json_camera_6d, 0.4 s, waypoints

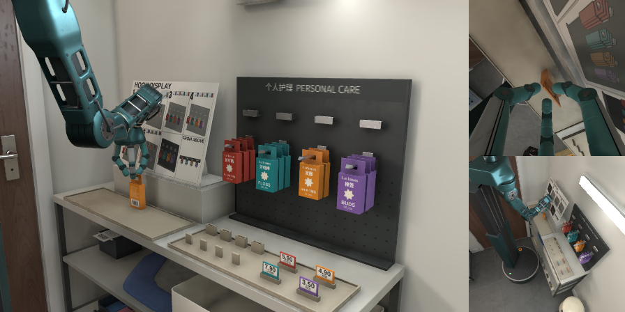R -314 50 1214, 1 96 27, 97 6 -24, 24, tips 0 -21 152, 17 10 152, -18 10 153. Base. Camera 427, 0 -98 -21
{"arm": {"position": [-0.314, 0.050, 1.214], "rotation": [0.244, -0.263, 0.933, 0.970, 0.057, -0.238], "gripper": 0.024, "thumb": [0.000, -0.021, 0.152], "index": [0.017, 0.010, 0.152], "middle": [-0.018, 0.010, 0.153]}, "base": [0.000, 0.000, 0.000]}

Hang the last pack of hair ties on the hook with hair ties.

{"arm": {"position": [-0.314, 0.050, 1.214], "rotation": [0.244, -0.264, 0.933, 0.970, 0.057, -0.237], "gripper": 0.011, "thumb": [0.000, -0.013, 0.152], "index": [0.012, 0.006, 0.152], "middle": [-0.011, 0.006, 0.153]}, "base": [0.000, 0.000, 0.000]}
